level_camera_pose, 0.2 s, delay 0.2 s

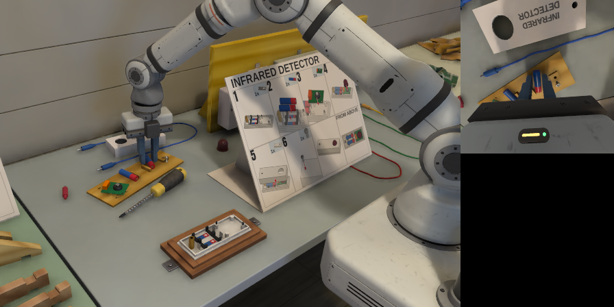R -163 608 980, 0 100 0, 89 0 46, 20. Base. Camera 631, 3 51 86, 100 -6 0
R459652495500600500589500546020 B500500500

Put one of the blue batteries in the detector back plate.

R459652495500600500589500546000
